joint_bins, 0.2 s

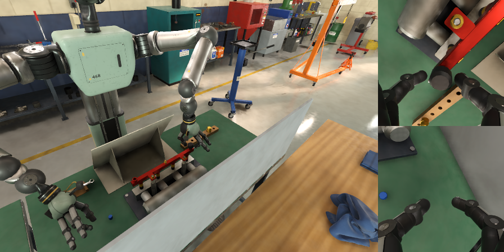R joints 81 76 -117 109 -8 -7 125, 578 -315 141, 64 39 -66, 77 -38 51, 30, tips 0 -25 144, 23 102 129, 0 23 146, -23 101 131. L joints 110 32 -130 108 -59 2 -163, 514 206 163, 7 7 -100, -82 -57 -10, 38, tips 0 29 145, 23 -94 137, 0 -27 147, -23 -93 136. Torso joints 871. Base. Camera 1022 -284 833, -58 54 -61, 65 76 5

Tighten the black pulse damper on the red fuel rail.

128 128 128 128 128 128 128 62 128 128 128 128 128 128 128 128 128 128 128 128 129 128 128 131 128 125 130 77 128 128 128 128 126 126 128 128 128 128 127 127 128 128 128 128
